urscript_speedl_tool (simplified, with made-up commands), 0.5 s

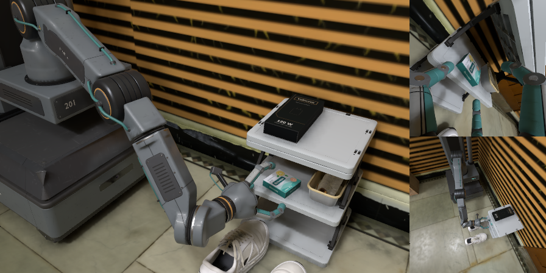R 158 579 698, 72 14 68, 65 -49 -58, 101, tips 0 -57 147, 49 28 147, -56 28 146. Camera 794, 0 53 85, 100 0 0

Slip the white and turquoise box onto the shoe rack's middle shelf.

speedl(in_tool([0.014, 0.008, -0.139, 0.00, 0.00, 0.00]), a=5)
rq_move(59)
set_thumb([0.000, -0.011, 0.000])
set_index([0.009, 0.007, 0.000])
set_middle([0.001, 0.007, 0.001])
